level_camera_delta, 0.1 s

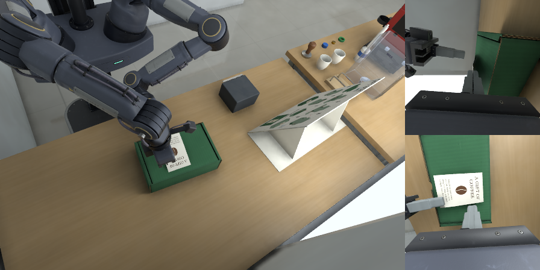R -16 689 318, 12 99 6, 40 0 -91, 0. L -27 715 399, 47 14 -87, -6 99 13, 0. Base. Camera 817, 13 85 50, 99 -15 0

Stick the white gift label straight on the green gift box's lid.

R536518510500500500501 L499511504500500500499 B500500500
